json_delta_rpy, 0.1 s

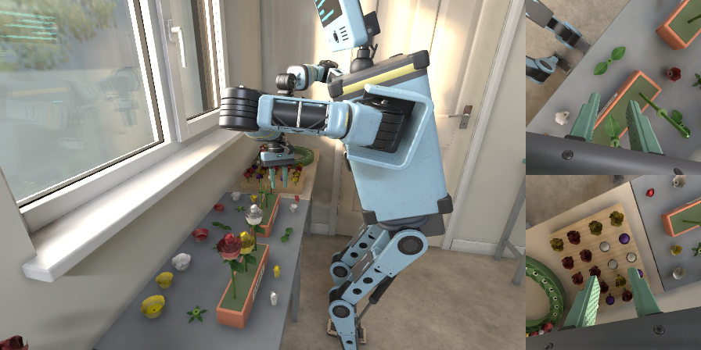R 366 -261 310, 0 -1 -100, 15 99 -1, 36. L 321 100 188, -9 18 -98, 87 49 1, 33. Base. Camera 135 946 590, 26 -89 -39, -96 -27 -3

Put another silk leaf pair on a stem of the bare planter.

{"left": {"position": {"x": -6.1, "y": 6.6, "z": -13.3}, "rotation": {"roll": -1.3, "pitch": -0.2, "yaw": -3.9}}}
